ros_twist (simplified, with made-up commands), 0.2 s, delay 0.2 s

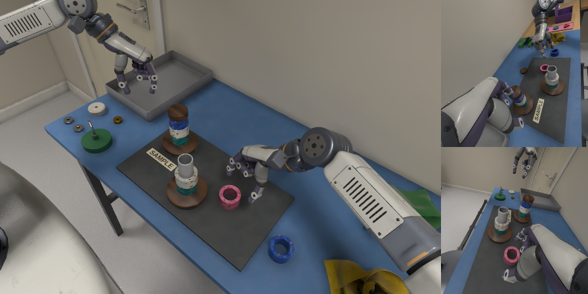R 455 -45 138, -37 12 -92, 30 95 0, 48, tips 15 4 125, 15 90 126, 6 44 74, -10 40 66, -21 39 59. L 460 294 233, -17 -18 -97, -71 70 0, 30, tips 15 -16 124, 15 -78 125, 6 -44 74, -10 -40 66, -21 -39 59. Camera 119 -218 675, 54 39 -74, 63 -78 5

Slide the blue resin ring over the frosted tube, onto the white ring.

right_twist: {linear: {x: -0.021, y: -0.239, z: -0.059}, angular: {x: -0.10, y: -0.80, z: 0.45}}
right_gripper: {position: 0.048}
right_thumb: {thumb_x: 0.000, thumb_y: 0.000, thumb_z: 0.000}
right_index: {index_x: 0.000, index_y: 0.000, index_z: 0.000}
right_middle: {middle_x: 0.000, middle_y: 0.000, middle_z: 0.000}
right_ring: {ring_x: 0.000, ring_y: 0.000, ring_z: 0.000}
right_little: {little_x: 0.000, little_y: 0.000, little_z: 0.000}
left_twist: {linear: {x: 0.000, y: 0.000, z: 0.000}, angular: {x: 0.00, y: 0.00, z: 0.00}}
left_gripper: {position: 0.030}
left_thumb: {thumb_x: 0.000, thumb_y: 0.000, thumb_z: 0.000}
left_index: {index_x: 0.000, index_y: 0.000, index_z: 0.000}
left_middle: {middle_x: 0.000, middle_y: 0.000, middle_z: 0.000}
left_ring: {ring_x: 0.000, ring_y: 0.000, ring_z: 0.000}
left_little: {little_x: 0.000, little_y: 0.000, little_z: 0.000}
